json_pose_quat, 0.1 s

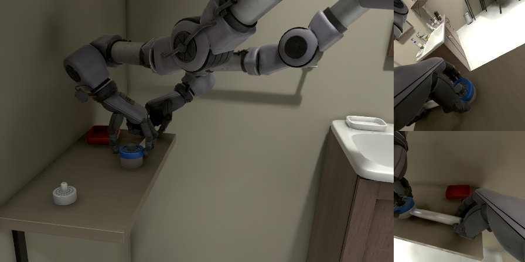R 596 10 19, -26 56 -79, 90 43 1, 15, tips 15 32 123, 22 61 124, 5 62 124, -12 43 55, -28 40 51. L 520 164 42, 0 0 -100, 77 64 0, 57, tips 15 -11 125, 24 -82 126, 5 -82 126, -11 -40 66, -27 -37 59. Base. Camera -114 748 415, 56 -75 -35, -79 -61 4
{"right": {"position": [0.596, 0.010, 0.019], "rotation": [0.275, -0.505, -0.799, -0.177], "gripper": 0.015, "thumb": [0.015, 0.032, 0.123], "index": [0.022, 0.061, 0.124], "middle": [0.005, 0.062, 0.124], "ring": [-0.012, 0.043, 0.055], "little": [-0.028, 0.040, 0.051]}, "left": {"position": [0.520, 0.164, 0.042], "rotation": [0.002, 0.424, 0.906, 0.000], "gripper": 0.057, "thumb": [0.015, -0.011, 0.125], "index": [0.024, -0.082, 0.126], "middle": [0.005, -0.082, 0.126], "ring": [-0.011, -0.040, 0.066], "little": [-0.027, -0.037, 0.059]}, "base": [0.000, 0.000, 0.000]}

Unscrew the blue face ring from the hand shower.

{"right": {"position": [0.593, 0.010, 0.016], "rotation": [0.276, -0.505, -0.799, -0.174], "gripper": 0.000, "thumb": [0.019, 0.062, 0.110], "index": [0.021, 0.046, 0.119], "middle": [0.005, 0.047, 0.118], "little": [-0.027, 0.039, 0.051]}, "left": {"position": [0.519, 0.164, 0.041], "rotation": [0.002, 0.255, 0.967, 0.001], "gripper": 0.038, "thumb": [0.018, -0.043, 0.118], "index": [0.023, -0.068, 0.124], "middle": [0.005, -0.068, 0.122], "ring": [-0.011, -0.040, 0.063], "little": [-0.027, -0.038, 0.056]}}
